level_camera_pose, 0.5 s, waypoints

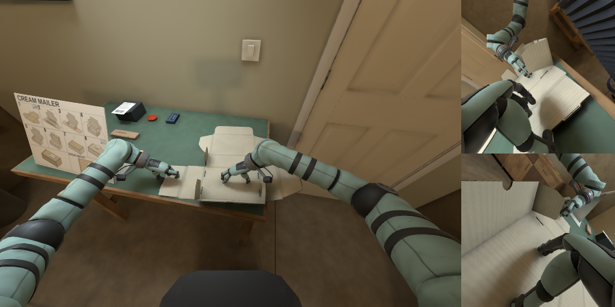R 22 541 333, -3 100 1, -100 -3 4, 81, tips 13 -8 102, 18 88 105, 4 90 105. L -245 540 343, 24 97 -2, -97 24 4, 31, tips 13 -9 91, 13 -68 92, 5 -37 62. Base. Head 0 40. Camera 554, 0 74 67, 100 0 0
R505635333497600501400497504081t500500500i500500500m500500500 L439635336524597498403524504031t500500500i500500500m500500500 B500500500 E500500

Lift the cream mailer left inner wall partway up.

R506638333498600500400498504080t504502500i500501500m500502501 L442627336524597498403524504028t499496499m500501500
